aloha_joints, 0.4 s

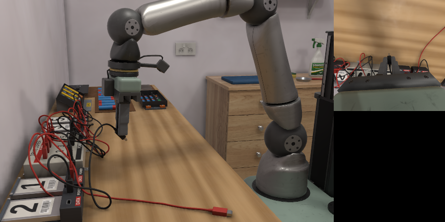R joints 5 12 23 94 -5 71 7, 509 119 102, 7 1 -100, -21 98 0, 11. Torso joints 305. Camera 538 867 335, -17 -95 -25, -99 17 0
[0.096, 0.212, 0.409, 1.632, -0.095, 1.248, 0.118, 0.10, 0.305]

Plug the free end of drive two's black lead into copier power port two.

[0.145, 0.138, 0.368, 1.736, -0.098, 0.915, 0.127, 0.00, 0.305]
